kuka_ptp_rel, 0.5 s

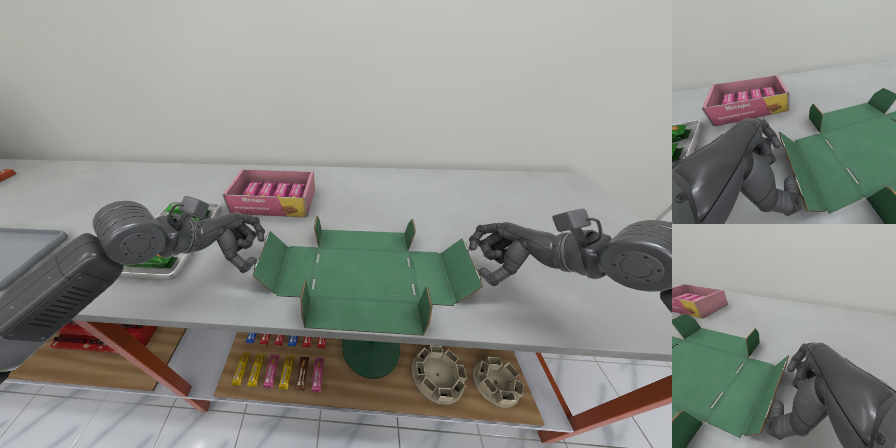R joints 59 67 -40 112 77 -53 49, 545 -236 831, 2 57 -82, 100 -1 2, 31, tips 18 15 107, 16 78 108, 6 44 74, -10 40 66, -22 39 60. L joints 57 57 -35 114 68 -62 53, 548 194 830, 1 -56 -83, -100 1 -2, 30, tips 18 -15 107, 16 -78 107, 7 -44 74, -10 -40 66, -21 -39 60. Torso joints 141. Base. Head 4 28. Camera 201 6 1222, 75 6 -66, 7 -100 -2

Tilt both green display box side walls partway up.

R: PTP_REL {A1 4.56, A2 -5.60, A3 -4.04, A4 3.29, A5 -9.09, A6 -5.34, A7 8.87}
R: GRIP(31.5)
R: SET_thumb({thumb_x -2.5, thumb_y 0.0, thumb_z -0.1})
L: PTP_REL {A1 3.57, A2 -6.20, A3 -3.62, A4 1.85, A5 -7.30, A6 -5.28, A7 5.96}
L: GRIP(31.4)
L: SET_thumb({thumb_x -2.1, thumb_y 0.1, thumb_z 0.0})
